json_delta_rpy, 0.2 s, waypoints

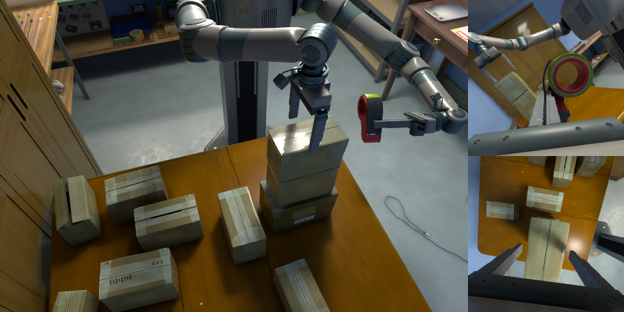R 726 -51 421, 0 0 -100, -100 -5 0, 122. L 620 276 252, -23 -97 0, -83 20 -52, 3. Base. Camera 1307 -359 1085, -63 12 -77, 24 97 -4

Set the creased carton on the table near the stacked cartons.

{"right": {"position": {"x": -5.9, "y": -19.6, "z": 37.5}, "rotation": {"roll": 0.0, "pitch": -0.2, "yaw": -2.0}}, "left": {"position": {"x": 0.0, "y": -0.2, "z": 0.4}, "rotation": {"roll": 0.0, "pitch": 0.2, "yaw": 0.0}, "grip": 0.00}, "base": {"forward": 0.0, "left": -0.2, "turn_left": 0.0}}
